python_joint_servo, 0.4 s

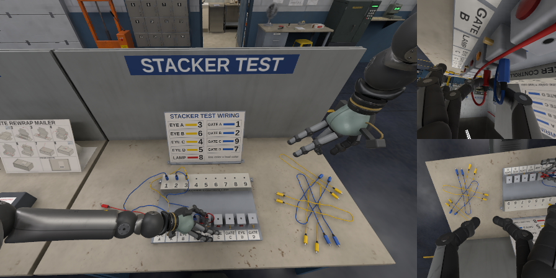R joints -19 135 24 119 -65 35 54, 443 -346 437, 0 0 -100, 0 100 0, 23, tips 0 -21 145, 23 103 129, 0 19 146, -23 103 129. L joints 50 51 -108 116 2 -17 -39, 380 16 83, 30 -72 -62, 90 42 -5, 7, tips 0 13 144, 23 -78 145, 0 -12 146, -23 -79 145. Torso joints 924. Base. Head 0 45. Camera 135 -1 793, 70 0 -71, 0 -100 0
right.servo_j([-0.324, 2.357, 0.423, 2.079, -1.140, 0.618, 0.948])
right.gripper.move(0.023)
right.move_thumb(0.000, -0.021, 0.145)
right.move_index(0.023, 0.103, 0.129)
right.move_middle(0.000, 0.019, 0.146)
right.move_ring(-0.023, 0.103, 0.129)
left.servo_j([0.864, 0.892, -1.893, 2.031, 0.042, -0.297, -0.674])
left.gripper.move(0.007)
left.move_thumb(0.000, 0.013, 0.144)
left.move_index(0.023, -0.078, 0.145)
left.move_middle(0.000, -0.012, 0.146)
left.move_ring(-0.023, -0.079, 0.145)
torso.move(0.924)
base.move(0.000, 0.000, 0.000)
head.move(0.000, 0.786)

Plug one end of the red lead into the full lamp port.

right.servo_j([-0.327, 2.359, 0.423, 2.074, -1.139, 0.619, 0.946])
right.move_thumb(0.000, -0.021, 0.144)
right.move_middle(0.000, 0.020, 0.146)
left.servo_j([0.848, 0.872, -1.893, 1.992, 0.047, -0.276, -0.673])
left.gripper.move(0.000)
left.move_thumb(0.000, -0.010, 0.132)
left.move_index(0.023, -0.078, 0.146)
left.move_middle(0.000, 0.023, 0.124)
left.move_ring(-0.023, -0.077, 0.145)
